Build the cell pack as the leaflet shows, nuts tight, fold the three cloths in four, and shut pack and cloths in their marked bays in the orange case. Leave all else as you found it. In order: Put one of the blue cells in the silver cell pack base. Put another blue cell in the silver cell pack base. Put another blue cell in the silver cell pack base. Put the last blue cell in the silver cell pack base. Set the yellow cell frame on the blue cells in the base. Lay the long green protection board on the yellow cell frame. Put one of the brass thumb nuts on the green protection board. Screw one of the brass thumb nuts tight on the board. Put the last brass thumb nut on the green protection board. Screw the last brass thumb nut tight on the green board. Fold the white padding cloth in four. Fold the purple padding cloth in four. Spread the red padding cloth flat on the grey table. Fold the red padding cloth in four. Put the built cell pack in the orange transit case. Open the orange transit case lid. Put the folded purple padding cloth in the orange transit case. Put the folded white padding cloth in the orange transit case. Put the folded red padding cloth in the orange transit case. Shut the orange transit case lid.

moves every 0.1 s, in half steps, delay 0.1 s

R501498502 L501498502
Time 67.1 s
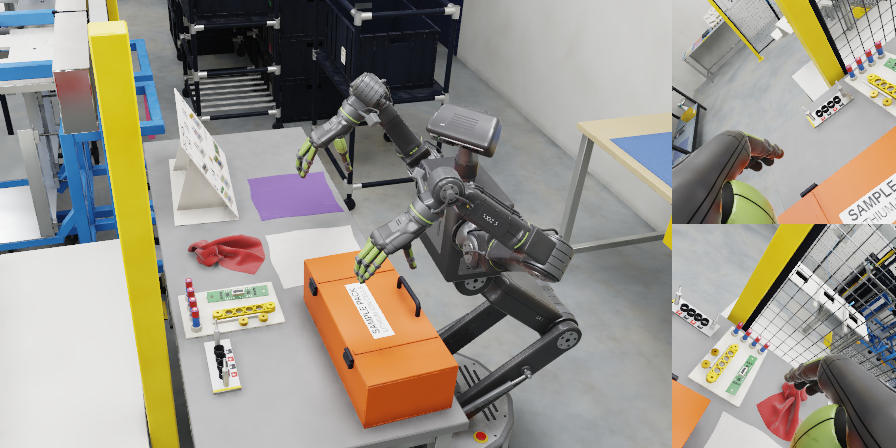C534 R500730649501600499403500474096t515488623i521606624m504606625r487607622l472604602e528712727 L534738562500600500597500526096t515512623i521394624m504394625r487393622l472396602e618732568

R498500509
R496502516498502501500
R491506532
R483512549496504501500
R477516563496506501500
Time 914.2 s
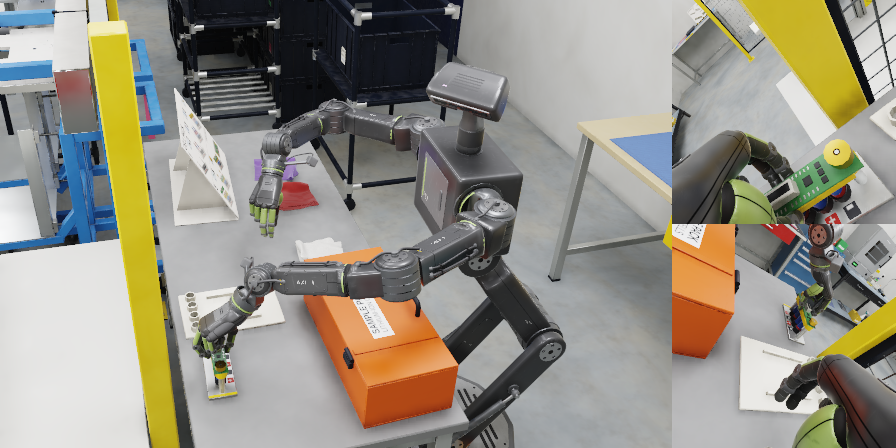C534 R464783663498600491480491402044t514517624i524576626m506577625r490540566l478539559e505745756 L441798562500600500597500525026t515471624i524430625m506430625r490460563l479461557e539735551

Lr500500497l500500498
hold
Lr500499497l500499498
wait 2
L502494501m500513496r500499499l500499498
L502492501
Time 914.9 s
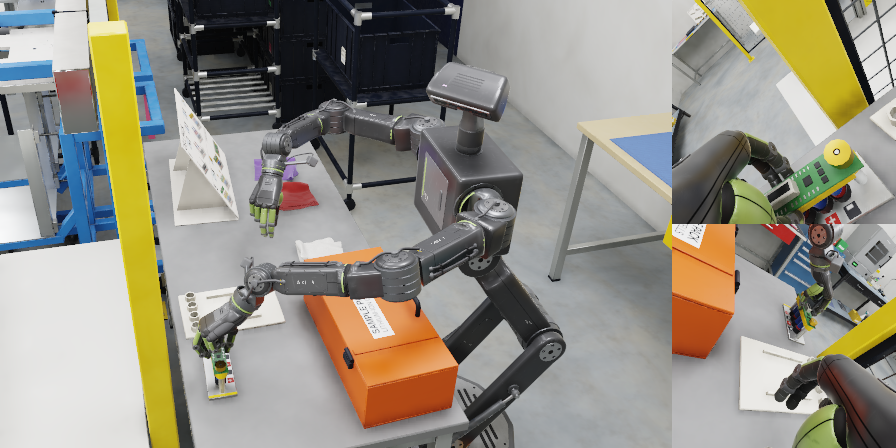C534 R464783663498600491480491402044t514517624i524576626m506577625r490540566l478539559e505745756 L441798562500600500597500525026t516471624i524430625m506430625r490459557l478459552e539735551

L502486501
L502478501r499499499
L502470501
L502468501
L502464501
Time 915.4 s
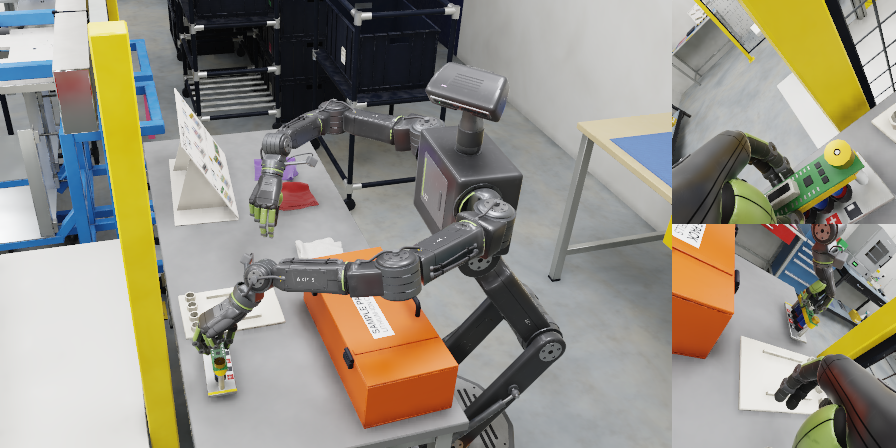C534 R464783663498600491480491402044t514517624i524576626m506577625r490540566l478539559e506745756 L441794562500600500597500525026t516471624i524430625m507430625r490458556l478458551e539734551

L502466501
L502470499502502499500
L502476499
L502480501
L503486503
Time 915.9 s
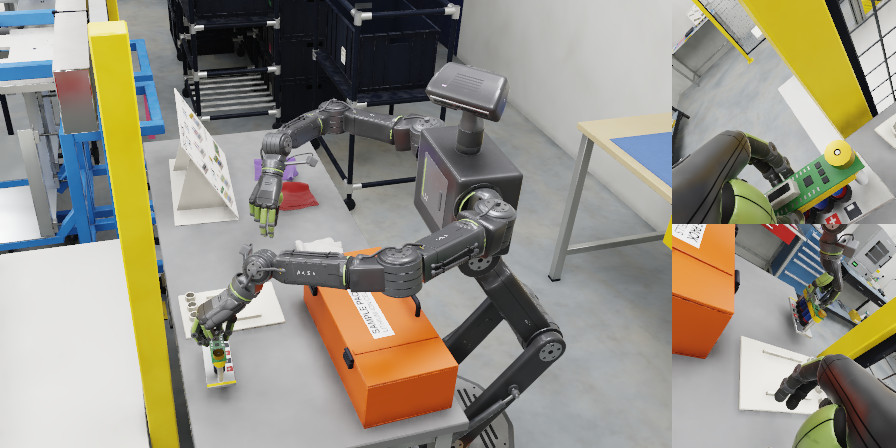C534 R464783663498600491480491402044t514517624i524576626m506577625r490540566l478539559e506745756 L441788562500600501597499524026t516471624i524430625m507430625r490458556l478458551e539731550

hold
hold
hold
hold
R504494501500502500500 L504488501t504468487i497517495m499516494r500499500
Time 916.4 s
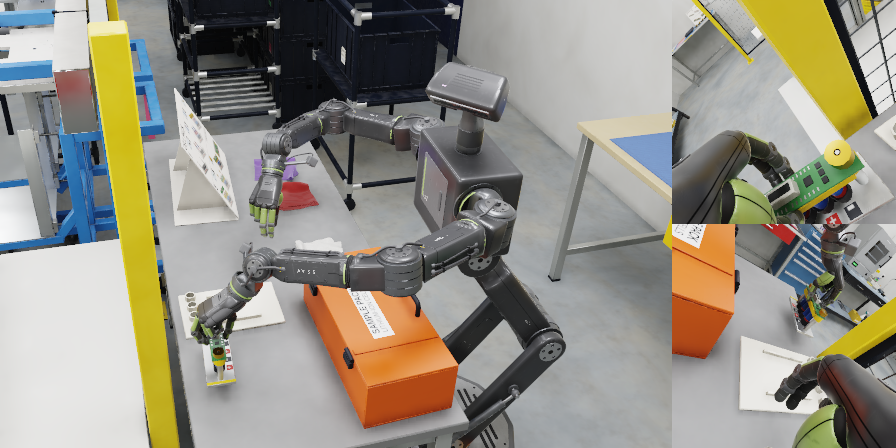C534 R464783663498600491480491402044t514517624i524576626m506577625r490540566l478539559e506745756 L441788562500600501597499524026t516471624i524430625m507430625r490458556l478458551e539731550

R507488502500504500500 L506478500t504467486i497518495m499517493
R509480503500508500500 L511462501t504466485i497519495m499518493
R512474505498514501500 L513450502498502501500e509478495
R516466506498518501500 L515440502499504502500e509470495
R516458506498522501500 L519434501500504500500
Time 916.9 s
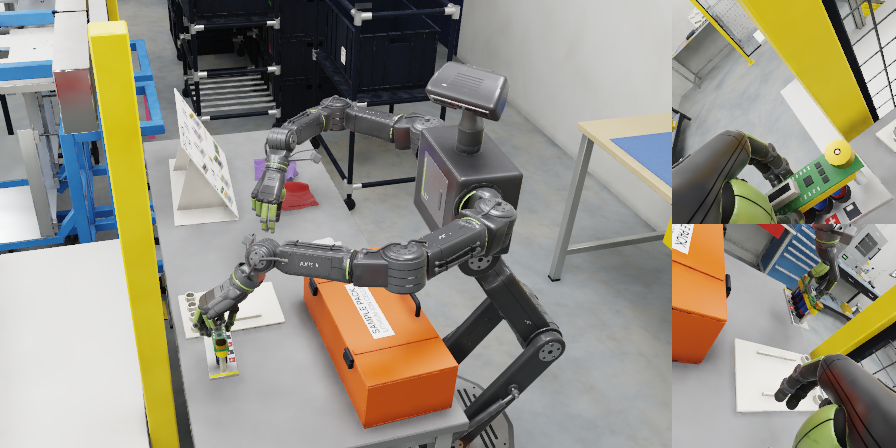C534 R465778664498600491472490404044t514517624i524576626m506577625r490540566l478539559e507743758 L443780562500600500597500523026t516471624i523430626m507430625r490457556l478458551e541728549

R519456507500524500500 L527436500500504500500
R519454507501524502500 L532438501500506500500
R521460506500524500500 L539444497500508500500
R523462506498524501500 L545446497502510499500
R525468507498524501500 L551452495500510500500
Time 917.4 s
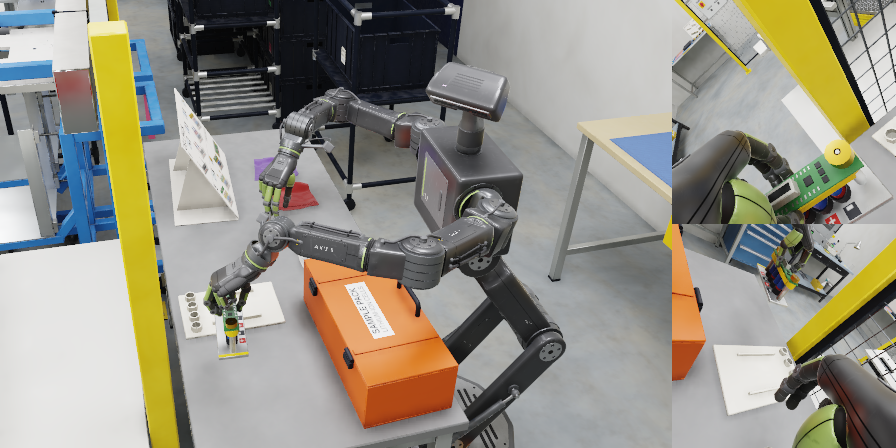C534 R470767665495599491451490413044t514517624i524576626m506577625r490540566l478539559e509737761 L451765562500600500598500518026t516471624i523430626m507430625r490457556l478458551e548721545

R525474507498524501500m500499500 L551454497500510500500e541482477
R528478508500524500500 L555460494500510500500
R528480508501524502500t501500500 L556468491500510500500
R527482506499524502500 L562478490502512499500
R527482506498524501500 L563482487502514499500
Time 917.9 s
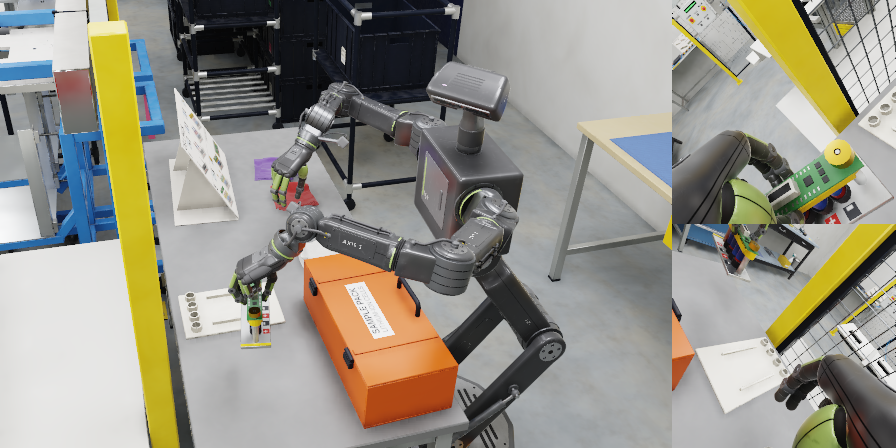C534 R476761667491599491432488427044t515517624i524576626m506576625r490540566l478539559e510733763 L466756560500600500600500508026t516471624i523430626m507430625r490457556l478458551e561718537

R530482508500524500500e499478496 L565486487500514500500
R530482508500524500500t500501500i500499500m500499500 L565486487500514500500e554506479
R528482508500524500500 L565488487499514498500
R526480509501524502500 L563486487500514500500
R526484509501522502500 L563488487500514500500
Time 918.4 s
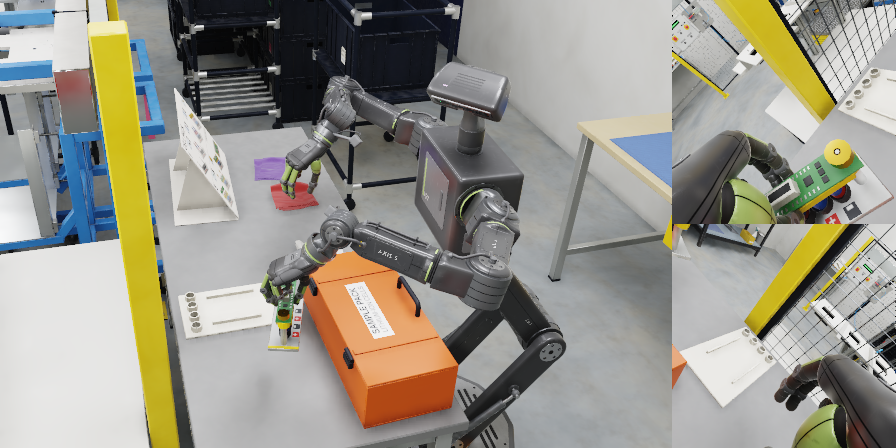C534 R484756669489599493417487445042t515518624i523576626m506575625r490540566l478539559e510728762 L483754555500600500600500494026t516471624i523430626m507430625r490457556l478458551e577721530

R525484507498522501500 L563486487500514500500
R523486508498520501500 L557486489500512500500
R519488507500514500500 L548488492500510500500
R512492505500510500500 L532490496499508498500
R506496505 L520492498
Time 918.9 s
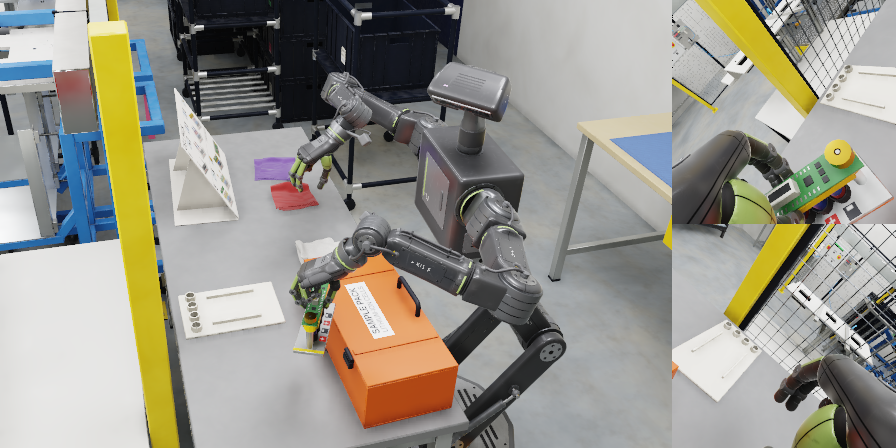C534 R489753670487599494409486461042t515518624i523575626m506575625r490540566l478539559e508724759 L498753551499600500599501483026t516471624i523430626m507430625r490457556l478458551e591726527

R504498505502502499500
hold
R503498503500500500500
L503492503
hold
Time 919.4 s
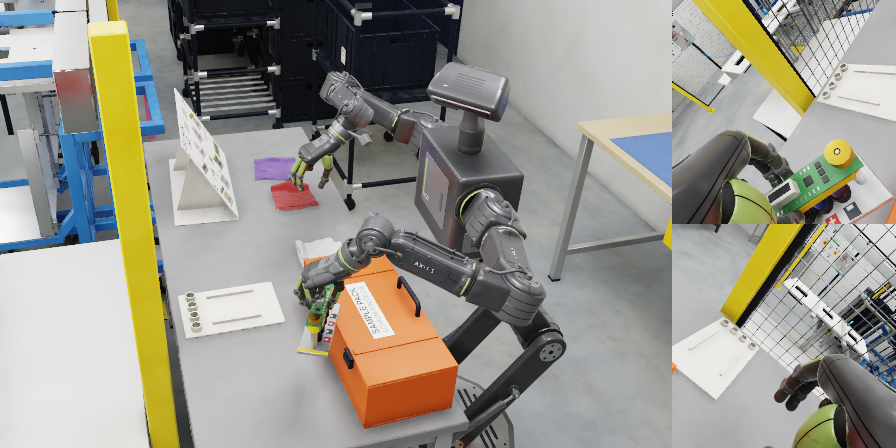C534 R490753670487599495408486462042t515518624i523575626m506575625r490540566l478539559e507723758 L499753551500600500598500482026t516471624i523430626m507430625r490457556l478458551e593727527

hold
L502492506
R501498504
L502492506t503466485i499519494
hold
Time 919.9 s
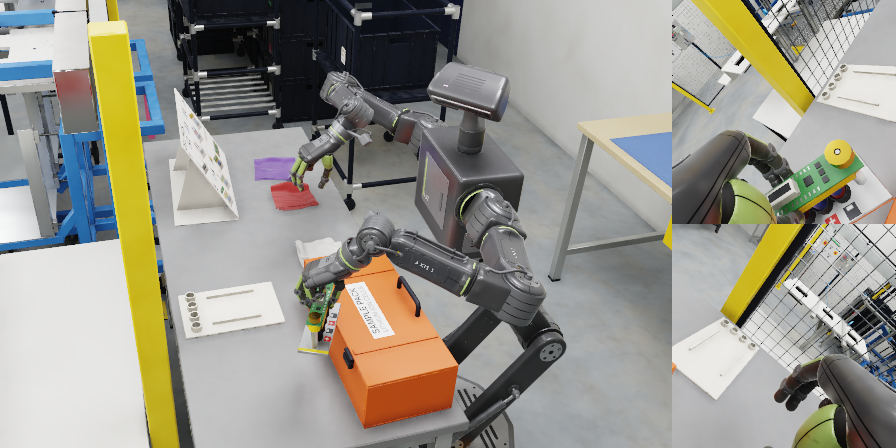C534 R490753670487599495408486462042t515518624i523575626m506575625r490540566l478539559e508723758 L500753551500600500598500482026t516471624i523430626m507430625r490457556l478458551e593726527

hold
hold
hold
hold
B499501500
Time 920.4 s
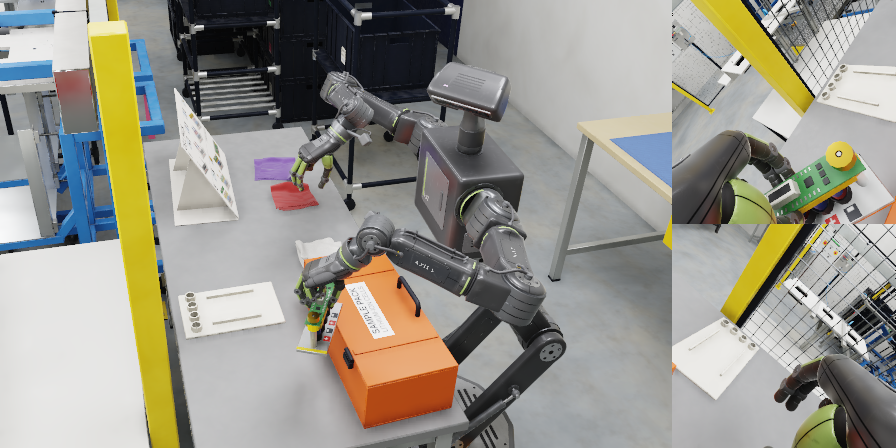C534 R490753670487599495408486462042t515518624i523575626m506575625r490540566l478539559e508723758 L500753551500600500598500482026t515471624i525431626m507430625r490457556l478458551e593726527

B498503500
B498504500
B497505500
B496507500
B496508500
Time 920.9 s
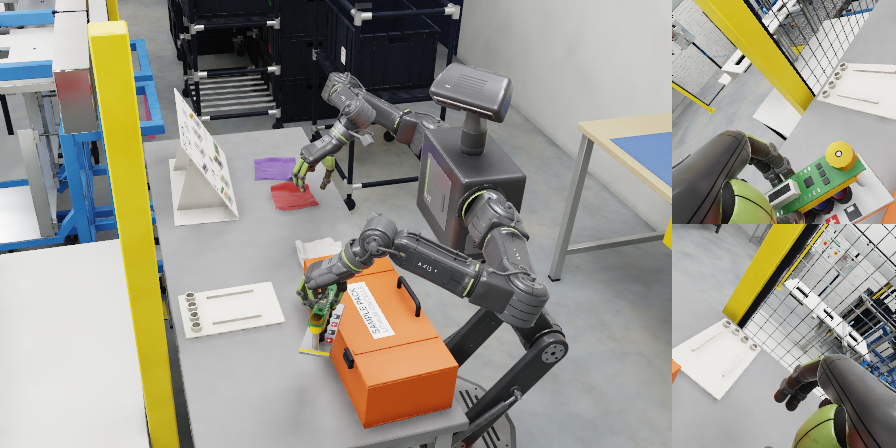C534 R491753669487599495408486462042t515518624i523575626m506575625r490540566l478539559e509723757 L501753550500600500598500482026t515471624i525431626m507430625r490457556l478458551e594726525

B495508500
B495508500
B495509500
B495509500
B495508500
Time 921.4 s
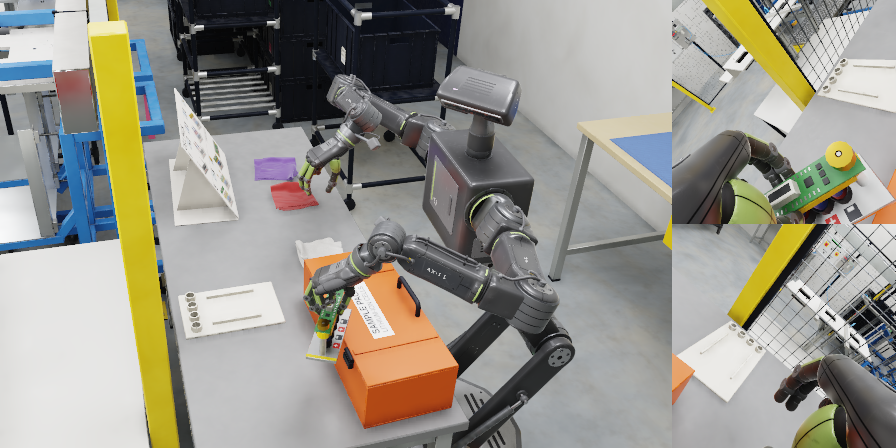C534 R495753665487599495409486462042t515518624i523575626m506575625r490540566l478539559e512723753 L505752546500600500598500482026t515471624i525431626m507430625r490457556l478458551e598726521

B495508500
B496507500
Lt505465485m498518493 B497506500
B497505500
B497504500
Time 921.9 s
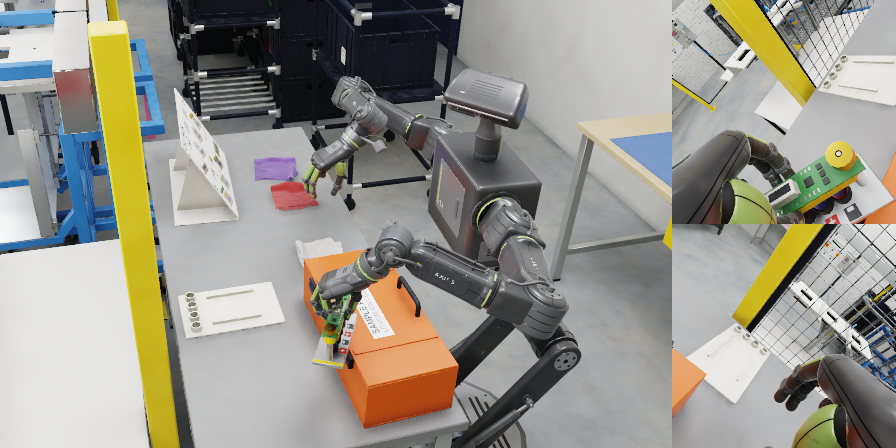C534 R498753661487599495409486462042t515518624i523575626m506575625r490540566l478539559e516723749 L508753543500600500598500482026t515471624i525430626m506430625r490457556l478458551e601726518

B498503500
hold
hold
B500501500
B499503500
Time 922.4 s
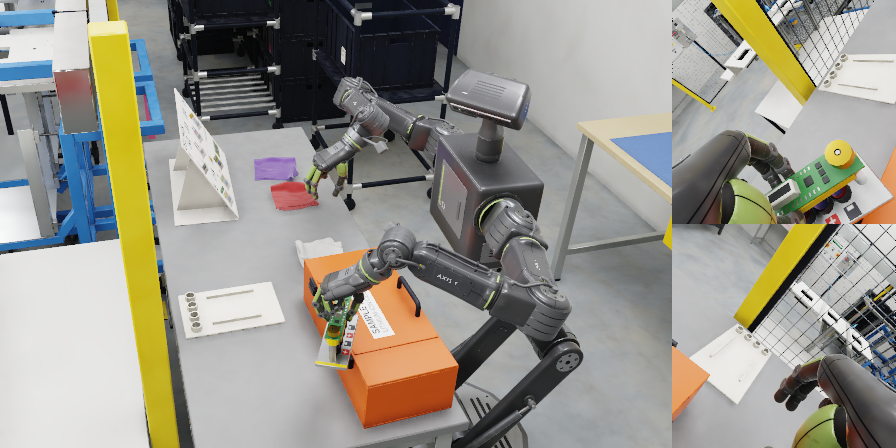C534 R499753661487599495409486462042t515518624i523575626m506575625r490540566l478539559e517723748 L509753542500600500598500482026t516471624i524430626m506431625r490457556l478458551e602726517

B497505500
B496506500
B496507500
B496507500
B495508500
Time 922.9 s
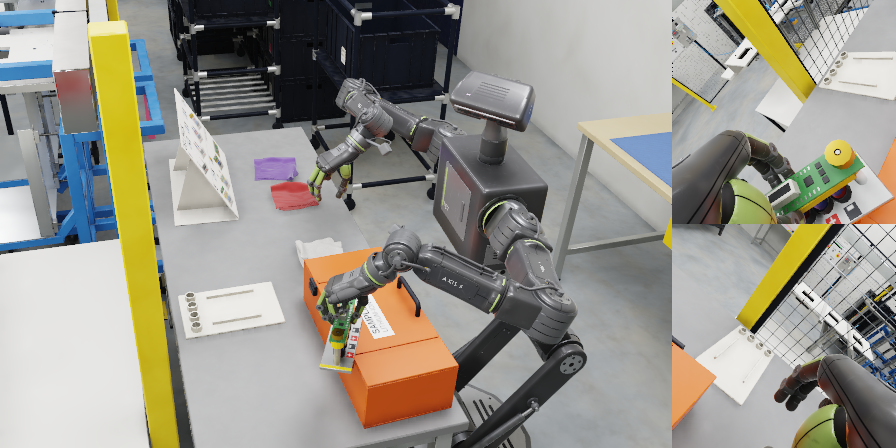C534 R502753658487599495409486462042t515518624i523575626m506575625r490540566l478539559e519723746 L512752539500600500598500482026t516471624i524430626m506431625r490457556l478458551e604727515

B495508500
B495508500
B495509500
B495509500
B496508500
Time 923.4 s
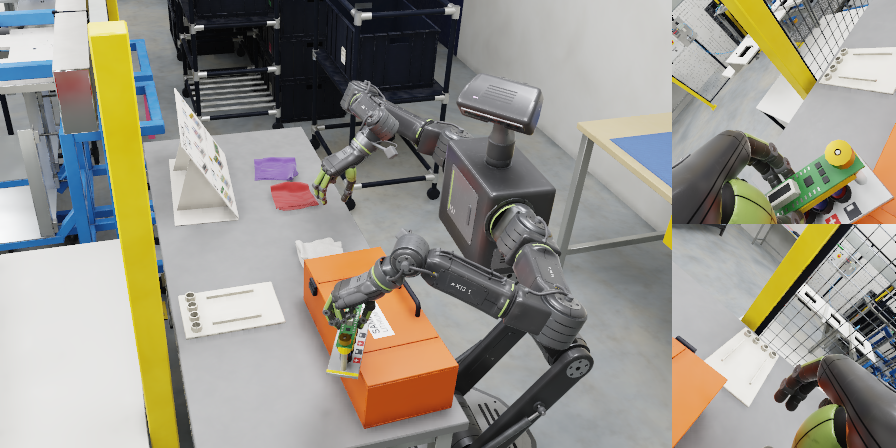C534 R505753654487599495408486462042t515518624i523575626m506575625r490540566l478539559e523723742 L515753535500600500598500482026t516471624i524430626m506431625r490457556l478458551e608726511

B496507500
B496506500
B497505500
B498504500
hold
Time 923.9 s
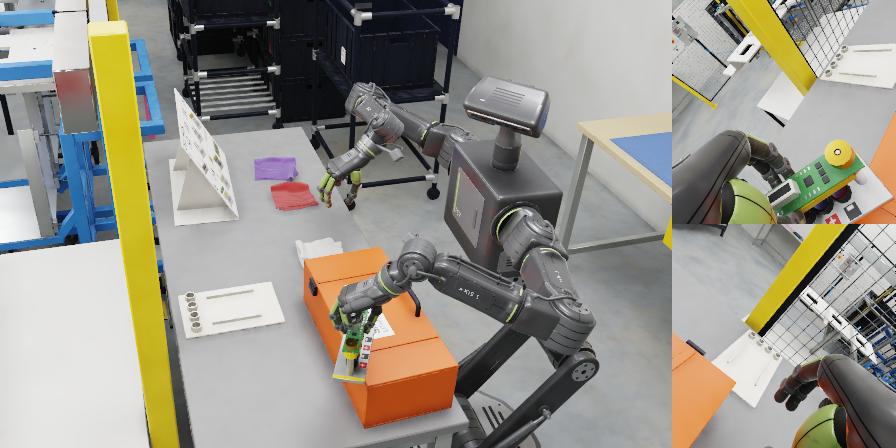C534 R508753651487599495408486462042t515518624i523575626m506575625r490540566l478539559e526723739 L518753532500600500598500482026t516471624i524430626m506431625r490457556l478458551e611726508

hold
B499501500
B499502500
B498503500
B497504500
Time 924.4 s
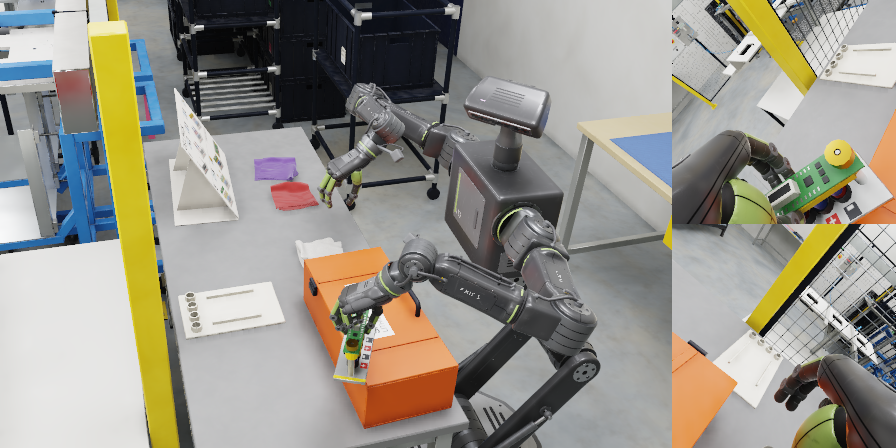C534 R508753651487599495408486462042t515518624i523575626m506575625r490540566l478539559e526723738 L518753532500600500598500482026t516471624i524430626m506431625r490457556l478458551e611726507

B497506500
B496507500
L501494502 B496508500
B495508500
B495508500
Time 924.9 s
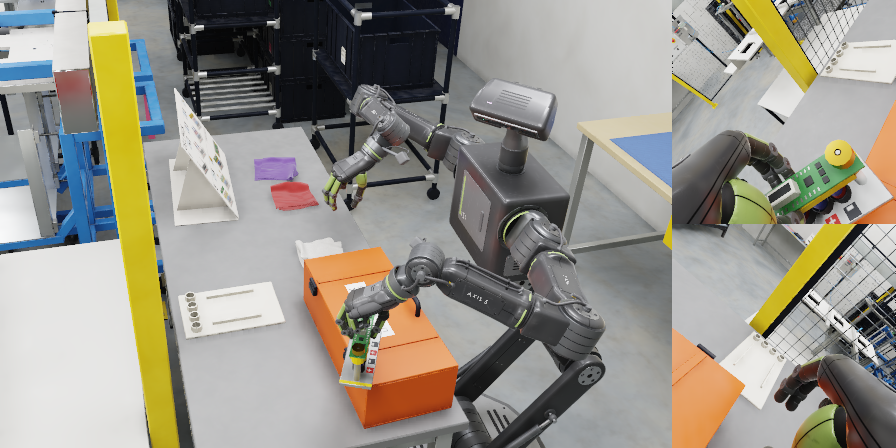C534 R511753648487599495409486462042t515518624i523575626m506575625r490540566l478539559e529723736 L521753529500600500598500482026t516471624i524430626m506431625r490457556l478458551e614726504

B495508500
B495509500
B495509500
B496508500
B496507500
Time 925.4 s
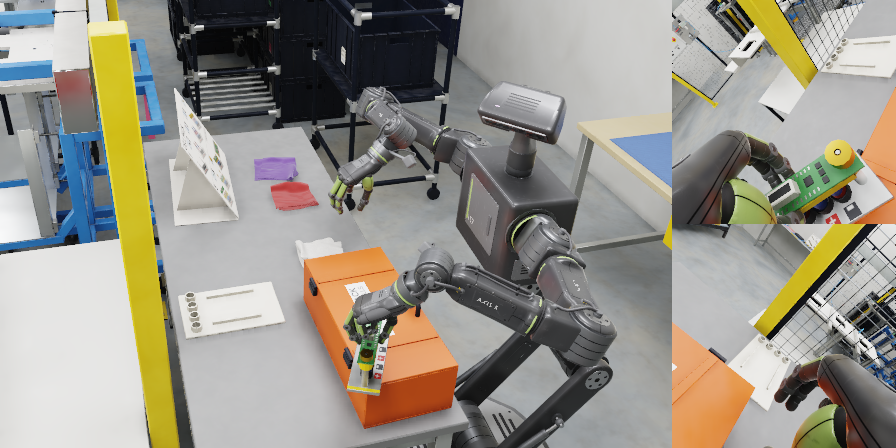C534 R515753644487599495408486462042t515518624i523575626m506575625r490540566l478539559e533723732 L525753525500600500598500482026t516471624i524430626m506431625r490457556l478458551e618726500

B496506500
B497505500
B498504500
B498503500
hold
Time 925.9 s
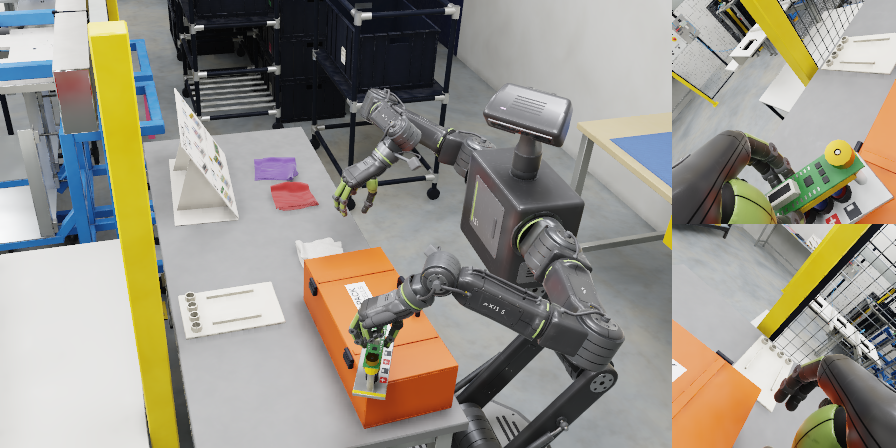C534 R518753641487599495408486462042t515518624i523575626m506575625r490540566l478539559e535723729 L528753522500600500598500482026t516471624i524430626m506431625r490457556l478458551e620726498

Lt503465485m500517493
B499501500
B498503500
B498504500
B497506500
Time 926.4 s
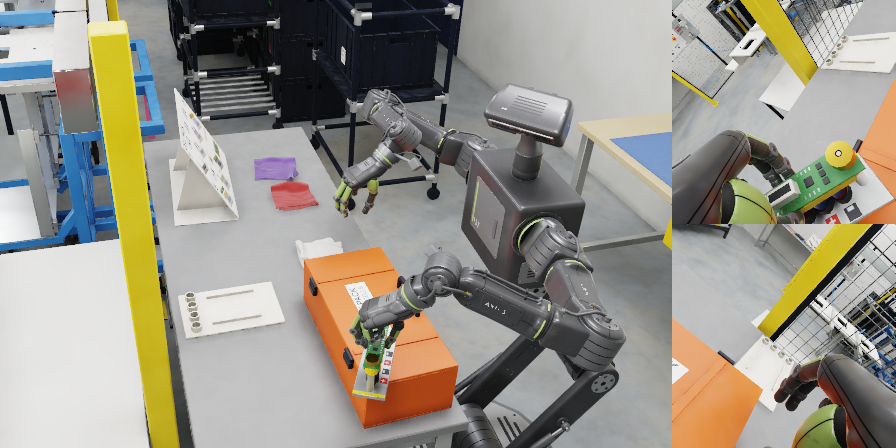C534 R518753641487599495408486462042t515518624i523575626m506575625r490540566l478539559e536723728 L528753522500600500598500482026t515471624i525431626m507430625r490457556l478458551e621726497

B496507500
B496507500
R503498503 B496508500
B495509500
B495509500
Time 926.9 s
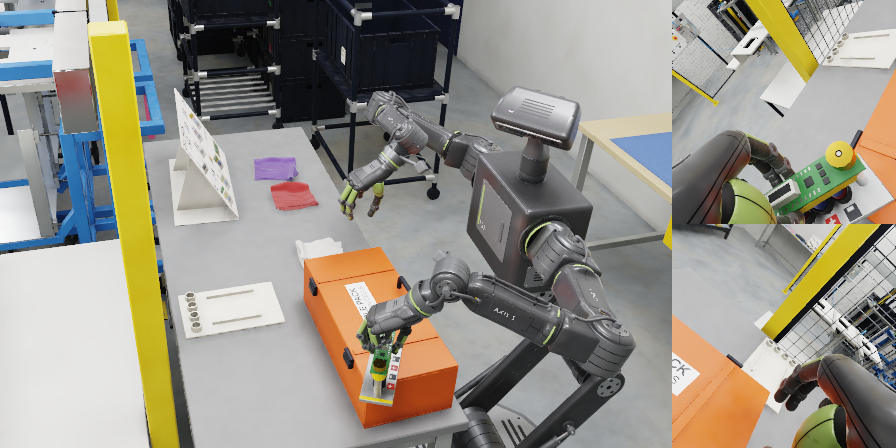C534 R522753637487599495408486462042t515518624i523575626m506575625r490540566l478539559e539723725 L531753518500600500598500482026t515471624i525431626m507430625r490457556l478458551e624726494

B495508500
B495508500
B495508500
B496507500
B496506500
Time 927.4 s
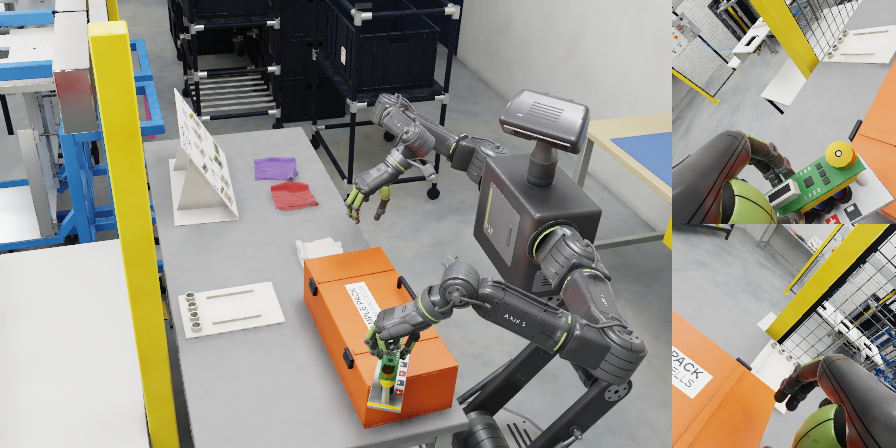C534 R525753633487599495408486462042t515518624i523575626m506575625r490540566l478539559e543723721 L535753514500600500598500482026t515471624i525431625m507430625r490457556l478458551e628726490

B497505500
B498504500
B499503500
hold
hold
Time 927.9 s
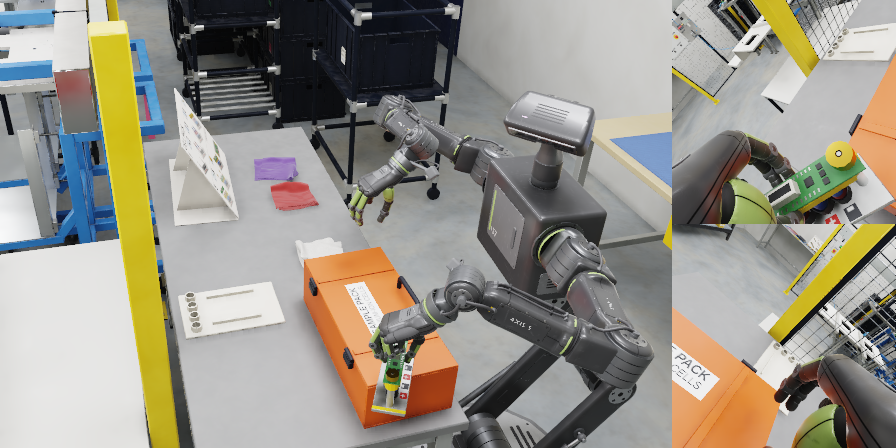C534 R527753631487599495408486462042t515518624i523575626m506575625r490540566l478539559e545723719 L537753512500600500598500482026t515471624i525431625m507430625r490457556l478458551e630726488

Lt505465485i497519494 B499501500
B498503500
B497505500
B496506500
B496507500
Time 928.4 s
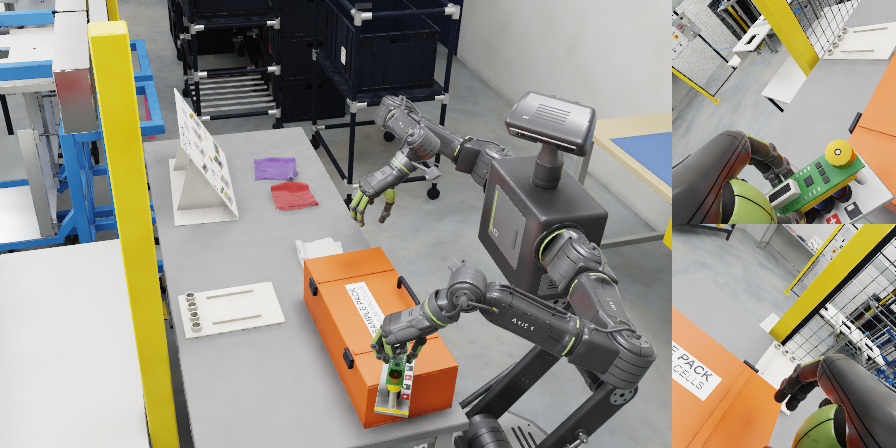C534 R528753631487599495408486462042t515518624i523575626m506575625r490540566l478539559e546723718 L538753512500600500598500482026t516471624i524430626m507431625r490457556l478458551e631726487

B496507500
B496508500
B495509500
B495509500
B495508500
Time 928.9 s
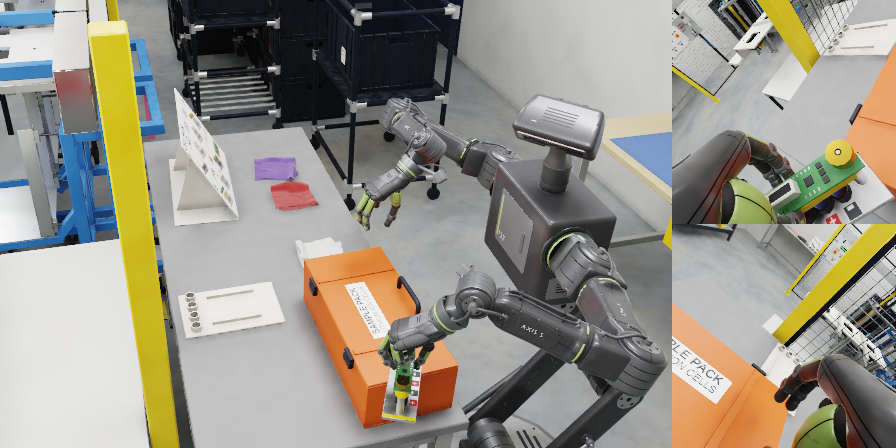C534 R532753627487599495408486462042t515518624i523575626m506575625r490540566l478539559e549723714 L541753508500600500598500482026t516471624i524430626m507431625r490457556l478458551e634726483

B495508500
B495508500
B496507500
B496506500
B497505500
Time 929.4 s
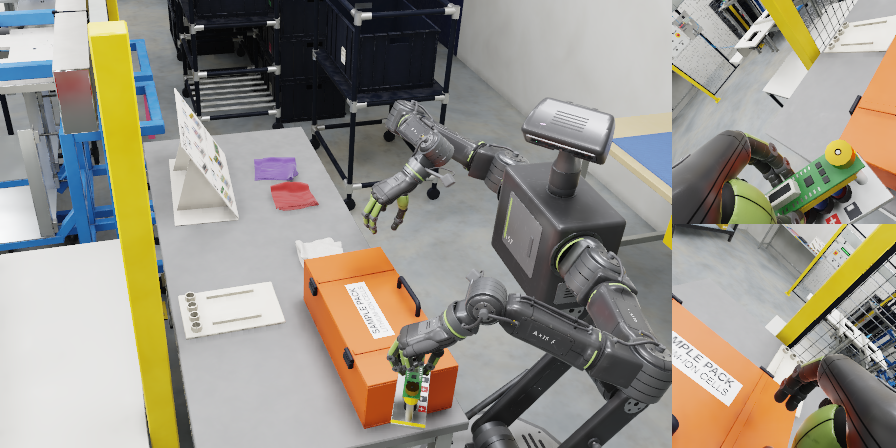C534 R535753623487599495409486462042t515518624i523575626m506575625r490540566l478539559e553723711 L545753504500600500598500482026t516471624i524430626m507431625r490457556l478458551e638726479

B498504500
hold
hold
B499501500
B499502500
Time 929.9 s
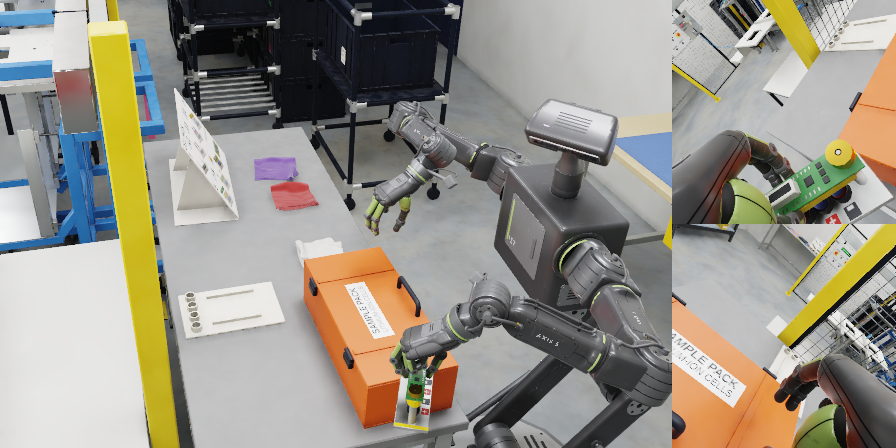C534 R536753622487599495408486462042t515518624i523575626m506575625r490540566l478539559e554723710 L546753503500600500598500482026t516471624i524430626m507431625r490457556l478458551e639726478

B498503500
B497505500
B497506500
B496507500
B495507500
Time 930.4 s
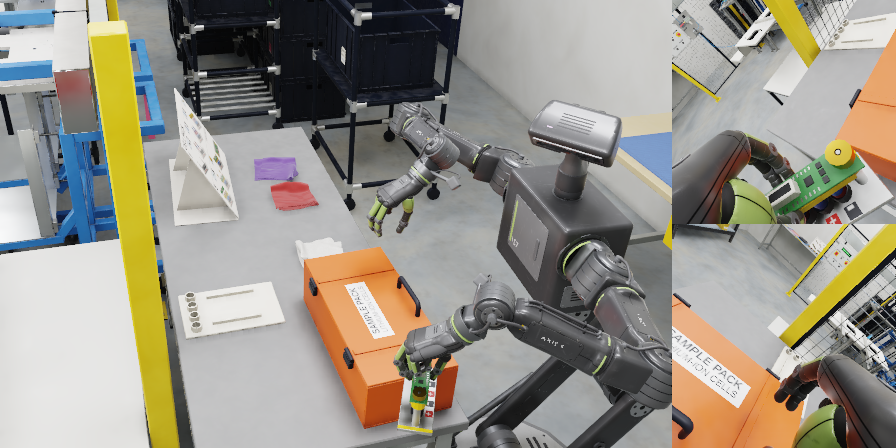C534 R538753620487599495408486462042t515518624i523575626m506575625r490540566l478539559e556723708 L548753501500600500598500482026t516471624i524430626m507431625r490457556l478458551e641726476

B495508500
B495509501
B495509500
B495508500
B495508500
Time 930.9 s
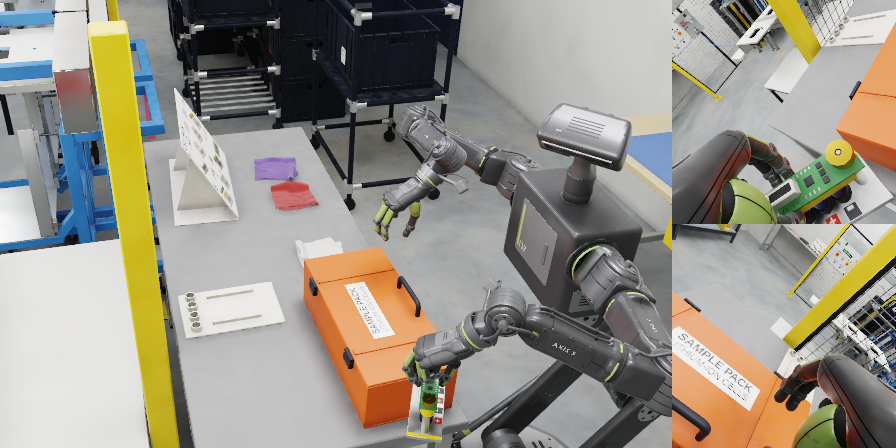C534 R542753616487599495409486462042t515518624i523575626m506575625r490540566l478539559e560723704 L552753497500600500598500482026t516471624i524430626m507431625r490457556l478458551e645726473

B496508500
B496507500
B496506500
B497505500
B498504500
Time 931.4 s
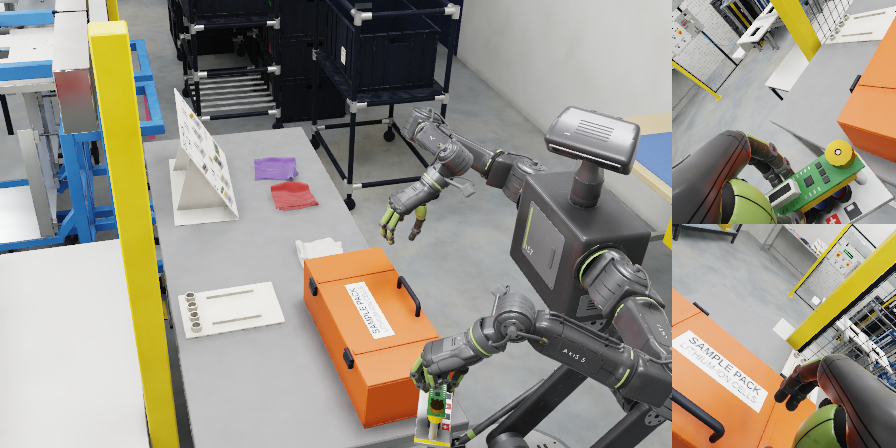C534 R545753613487599495409486462042t515518624i523575626m506575625r490540566l478539559e563723701 L555753494500600500598500482026t516471624i524430626m507431625r490457556l478458551e648726469

B499503500
hold
B499501500
B498503500
B497505500
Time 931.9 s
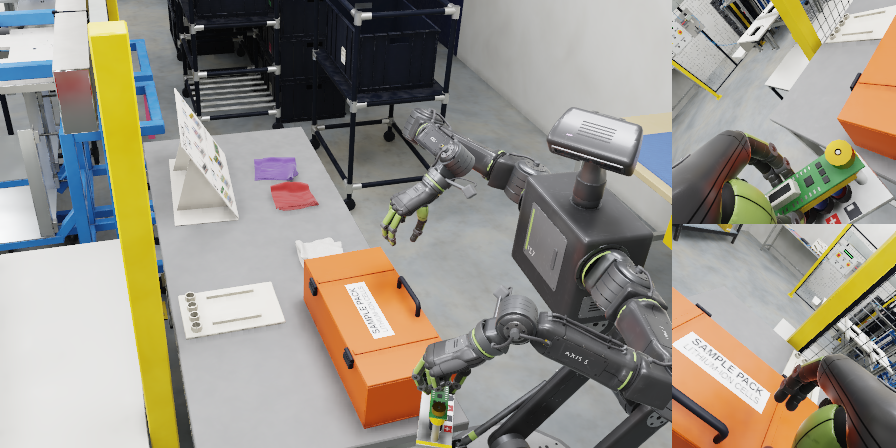C534 R546753612487599495408486462042t515518624i523575626m506575625r490540566l478539559e564723699 L556753493500600500598500482026t516471624i524430626m507431625r490457556l478458551e649726468

B497505500
hold
hold
hold
hold
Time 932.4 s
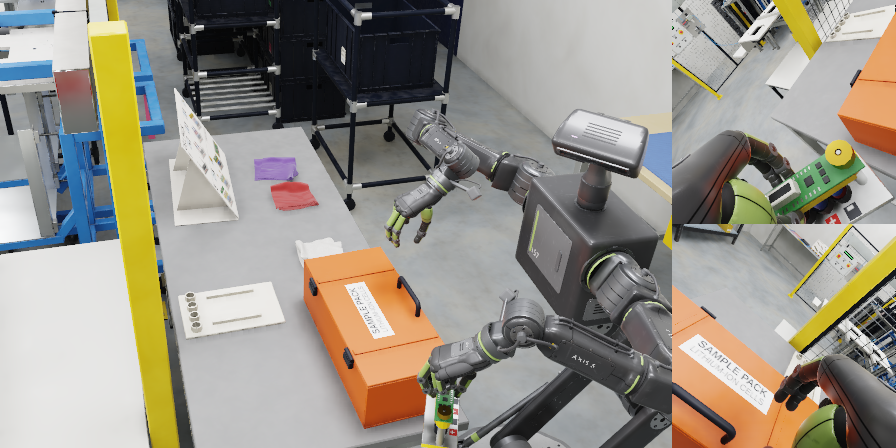C534 R548753610487599495409486462042t515518624i523575626m506575625r490540566l478539559e565723698 L558753491500600500598500482026t516471624i524430626m507431625r490457556l478458551e651726467

hold
hold
hold
hold
hold
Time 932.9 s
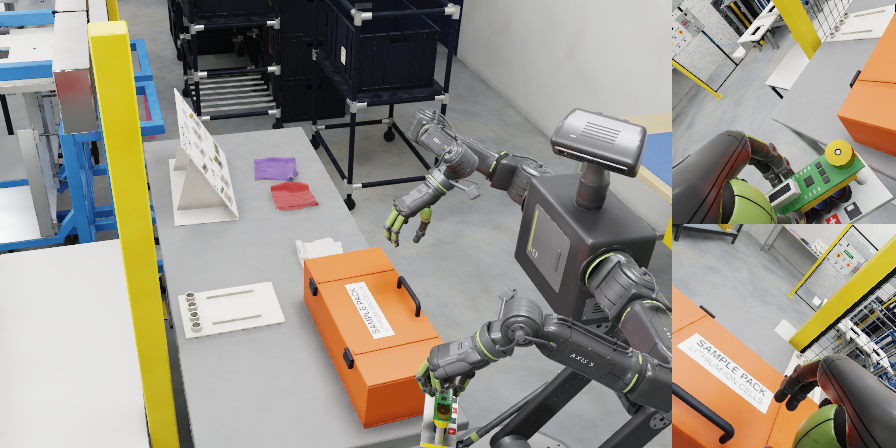C534 R548753610487599495409486462042t515518624i523575626m506575625r490540566l478539559e565723698 L557753491500600500598500482026t516471624i524430626m507431625r490457556l478458551e650726467

hold
R502502499
R505508490500502500500t500501500i500499500m500499500
R506518477m500499500
R505526469499504498500
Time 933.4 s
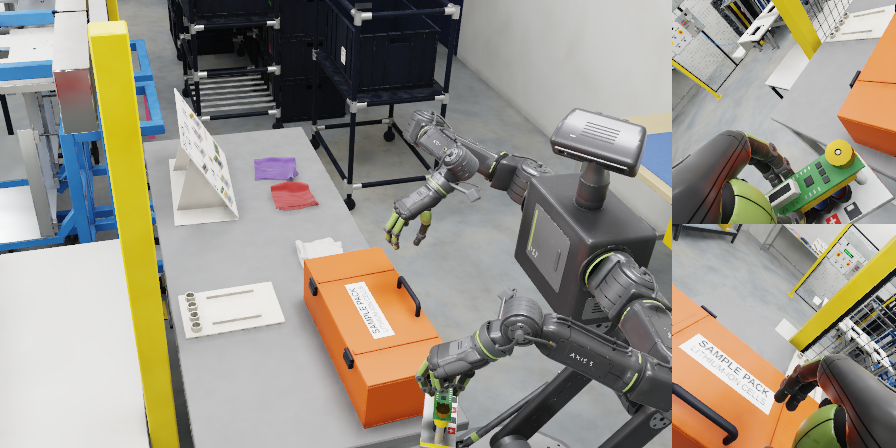C534 R548754608487599495408486463041t515518624i523575626m506575625r490540566l478539559e564723696 L557753492500600500598500482026t516471624i524430626m507431625r490457556l478458551e650726467

R507532460501506496500
R509536455501506498500
R508534458499504498500
R509530466499504498500
R506520477
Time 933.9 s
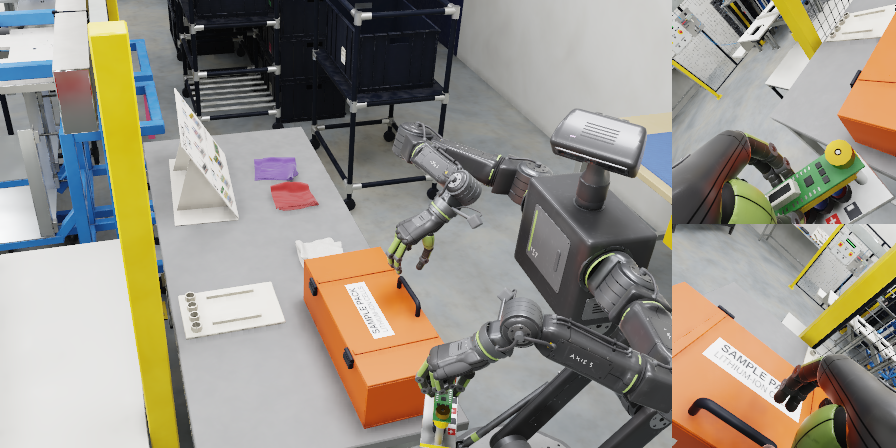C534 R549764596490599496406489467041t515519624i523575626m506574625r490540566l478539559e556725682 L557753491500600500598500482026t516471624i524430626m507431625r490457556l478458551e650726467

R505510488500502500500
R503504497
hold
hold
hold
R502500501t500501500i500499500
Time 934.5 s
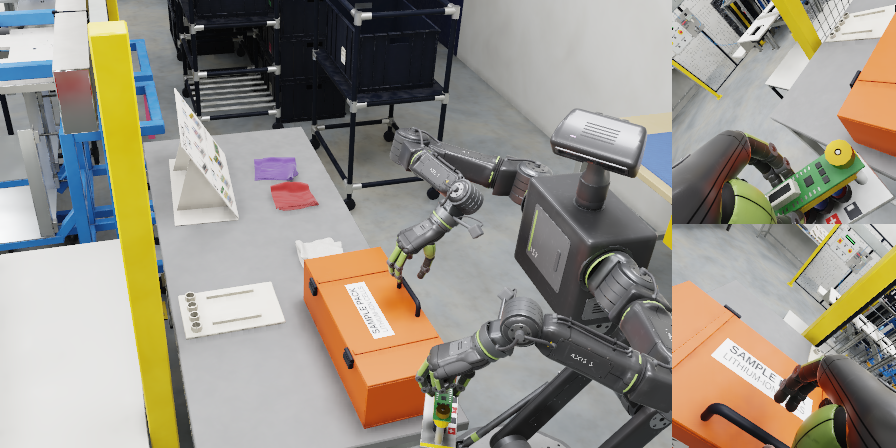C534 R550767594490599497406489468041t515519624i523575626m506574625r490540566l478539559e554727677 L557753491500600500598500482026t516471624i524430626m507431625r490457556l478458551e650726467

R501504502
R501508502t500503500i500498500m500498500
R501508504t500501500i500499500m500499500
R503508503498500501500 Lt503465484i498518494
R502508501
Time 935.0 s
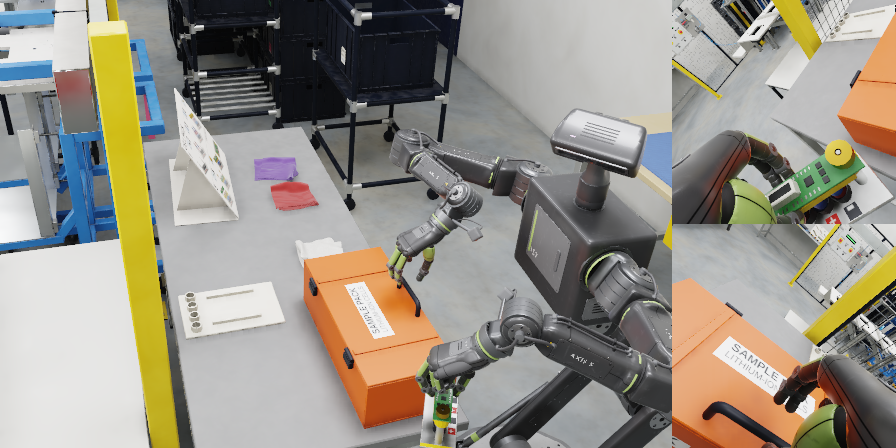C534 R550769593490599497406489468037t516521624i523573626m506573625r490540566l478539559e554728677 L557753491500600500598500482026t516471624i524430626m507431625r490457556l478458551e650726467

R502510501e499500498
R501510502501500502500t499501500
R501508502
R502508501
R501510504498500501500
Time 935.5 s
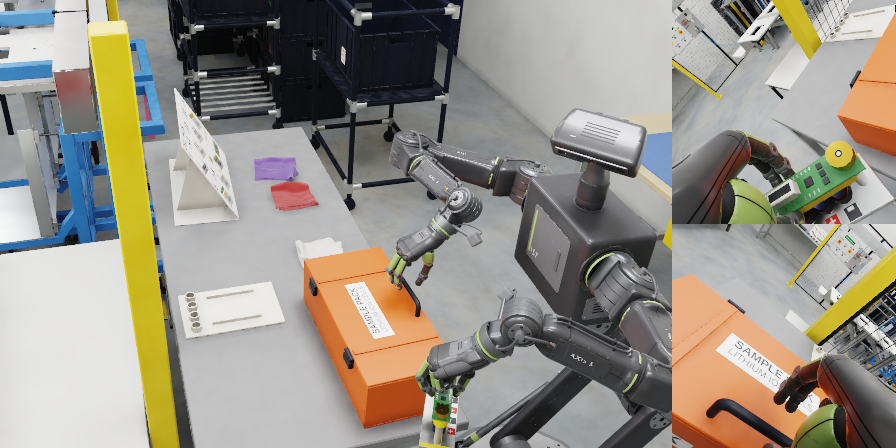C534 R550772593489599497406488468037t515521624i523573626m506573625r490540566l478539559e553729676 L557753491500600500598500482026t515471624i525431625m507430625r490457556l478458551e650726467

R501510504
R501510504
R502508501501500502500
R502508499i500499500m500499500
R501510502
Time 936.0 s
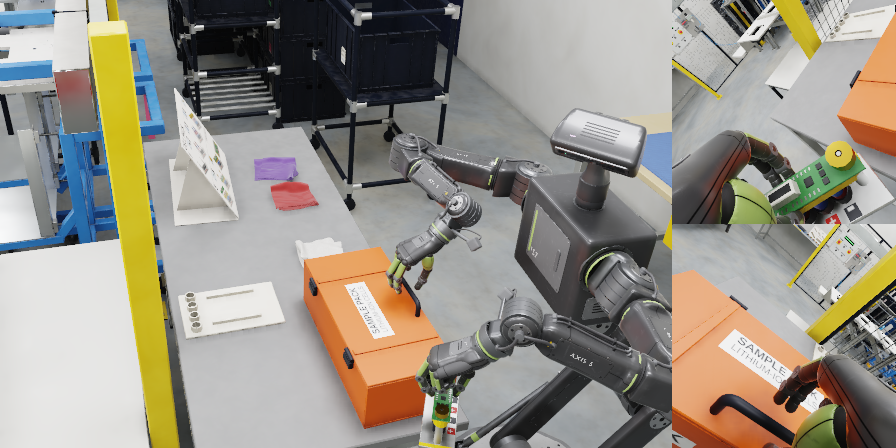C534 R549775593488599496406487468037t515521624i523573626m506573625r490540566l478539559e553731676 L557753491500600500598500482026t515471624i525431625m507430625r490457556l478458551e650726467

R501510502498500501500
R501508502
R501508504
R501510504
R502508501499500502500
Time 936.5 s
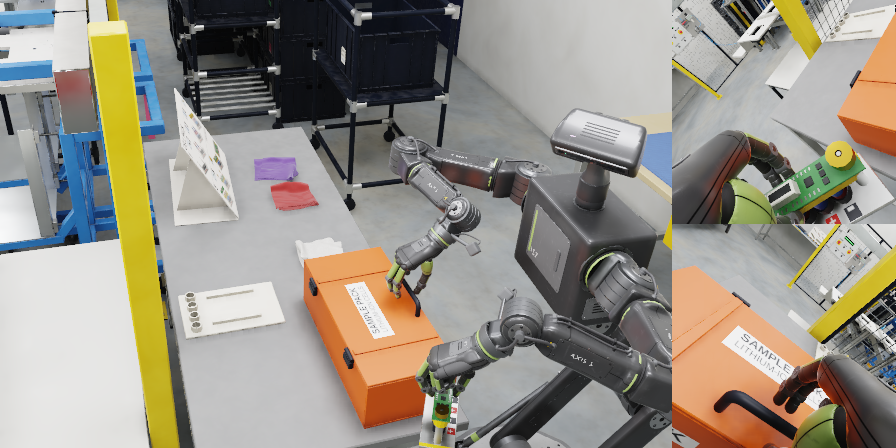C534 R549778593488599496406487468036t515521624i523572626m506572625r490540566l478539559e553733676 L557753491500600500598500482026t515471624i525431625m507430625r490457556l478458551e650726467

R502508501
hold
hold
Rt500503500i500497500m500498500 Lt505465484m498517493
Rt500505500i500494500m500495500
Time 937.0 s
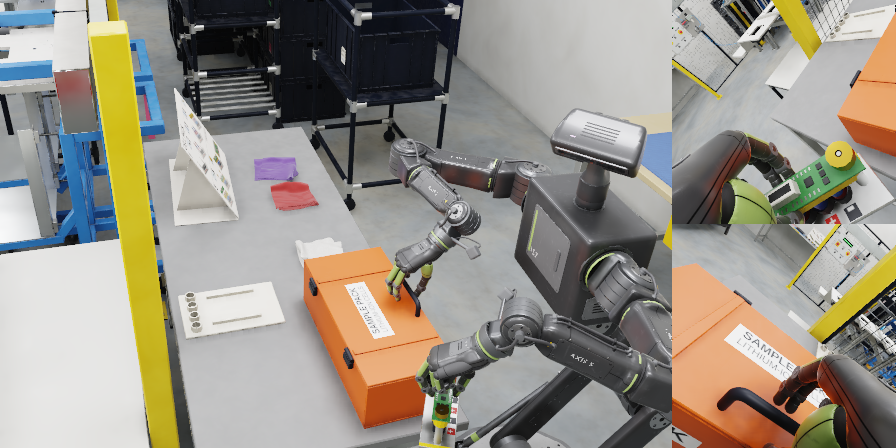C534 R549780593487599495406486468036t515521624i523572626m506572625r490540566l478539559e553734676 L557753491500600500598500482026t515471624i525431625m507430625r490457556l478458551e650726467

Rt500505500
Rt500505500i500494500m500495500
Rt500505500i500494500m500495500
Rt500505500i500494500m500495500
Rt500505500i500494500m500495500
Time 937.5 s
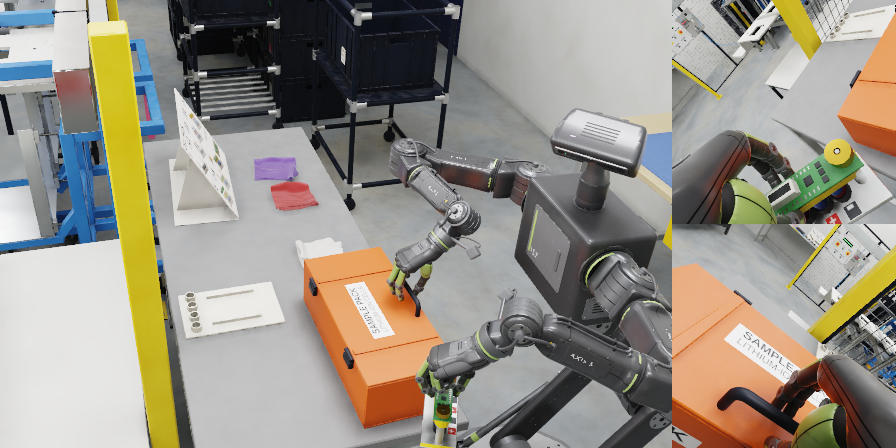C534 R549780593487599495406486468020t515529624i523563626m506564625r490540566l478539559e553734676 L557753491500600500598500482026t516471624i525430625m506430625r490457556l478458551e650726467

Rt500504500i500494500m500495500
Rt500505500i500494500m500495500
Rt500505500i500494500m500495500
Rt500505500i500494500m500495500
Rt500505500m500495500
